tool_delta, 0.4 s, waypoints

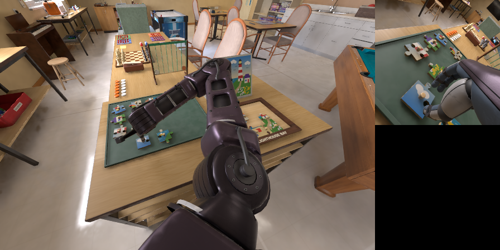R -196 428 322, -5 100 1, -53 -3 84, 32, tips 12 17 105, 19 61 105, 5 62 106, -8 34 55, -18 33 50. Base. Head -60 48. Camera 510, 0 74 67, 100 0 0

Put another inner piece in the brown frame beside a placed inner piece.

R586629526504497463499t500499500i500500500m500500500r500500499l500500500 B500500500
